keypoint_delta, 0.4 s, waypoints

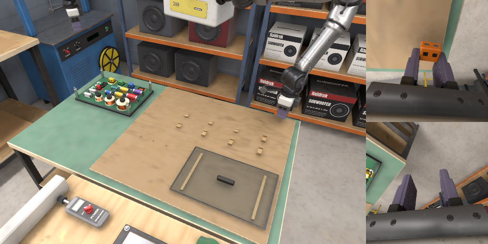R -576 516 1374, 0 100 0, -44 0 90, 41. L 425 692 848, 0 100 0, 56 0 83, 25. Base. Camera 744, 0 66 75, 100 0 0

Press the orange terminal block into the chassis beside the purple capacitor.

R581500390480500493521501505 L412437455454497507478497551 B500500500
